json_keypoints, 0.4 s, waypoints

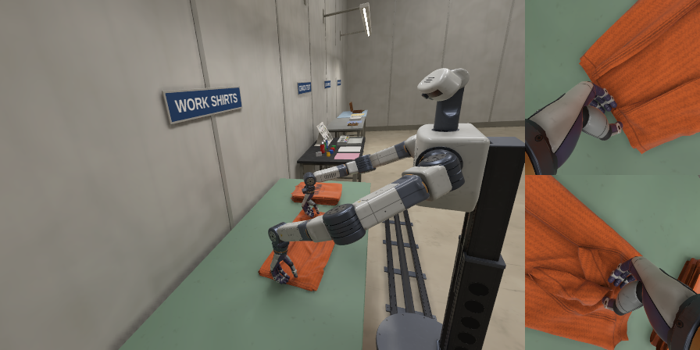R 617 -164 53, -57 -3 -82, 82 4 -57, 31, tips 15 24 124, 21 70 125, 4 70 125, -13 70 122, -27 72 109. L 546 350 36, -57 -2 -82, -82 -4 57, 31, tips 15 -24 124, 21 -69 125, 4 -70 126, -13 -70 121, -28 -72 109. Base. Camera 161 1076 795, 51 -79 -33, -86 -51 -11
{"right": {"points": [685.4, -160.4, 151.0, 595.9, -164.6, 67.3, 637.4, -162.7, 38.2], "thumb": [15.2, 24.0, 124.4], "index": [20.6, 69.8, 125.4], "middle": [3.8, 69.6, 125.0], "ring": [-12.7, 70.0, 122.0], "little": [-27.3, 71.9, 109.3]}, "left": {"points": [614.5, 352.8, 134.4, 525.3, 348.9, 50.4, 566.8, 351.0, 21.5], "thumb": [15.2, -23.9, 124.4], "index": [20.5, -69.3, 125.0], "middle": [4.0, -69.8, 125.6], "ring": [-12.8, -70.0, 121.2], "little": [-27.7, -71.8, 109.3]}, "base": [0.0, 0.0, 0.000]}

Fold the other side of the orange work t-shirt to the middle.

{"right": {"points": [689.9, -160.1, 154.2, 600.5, -164.3, 70.3, 641.8, -162.4, 41.4], "thumb": [15.2, 24.1, 124.4], "index": [20.6, 69.2, 125.8], "middle": [3.9, 69.9, 124.8], "ring": [-12.7, 70.1, 121.9], "little": [-27.2, 71.9, 109.8]}, "left": {"points": [619.3, 353.6, 137.1, 530.3, 349.7, 52.9, 571.4, 351.8, 24.3], "thumb": [15.1, -24.1, 124.4], "index": [20.5, -69.4, 125.0], "middle": [4.1, -69.1, 125.5], "ring": [-12.9, -70.1, 121.2], "little": [-27.7, -72.1, 109.2]}}
